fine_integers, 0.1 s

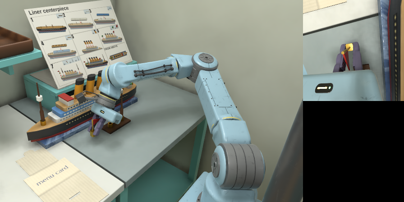R 509 110 46, 2 59 -81, 100 -3 0, 15. Camera -53 577 571, 50 -71 -49, -79 -61 6
50941,10953,4632,-18895,-18422,-6114,1548

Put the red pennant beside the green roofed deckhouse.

50942,10953,6970,-18894,-18427,-6116,0
